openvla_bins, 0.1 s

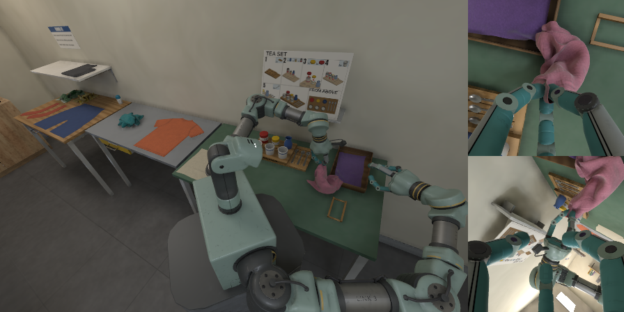R 553 57 818, -27 -34 90, -91 39 -13, 45, tips 0 -31 147, 27 15 147, -27 16 147. L 431 29 1014, 35 70 62, 18 60 -78, 1, tips 0 7 148, 7 -5 148, -9 -4 149. Base. Camera 892, -13 -74 -66

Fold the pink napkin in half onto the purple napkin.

128 128 128 128 128 128 82 128 128 128 128 128 128 128 128 128 125 121 119 126 130 126 96 128 128 128 128 128 128 128 128 128 128 128 128
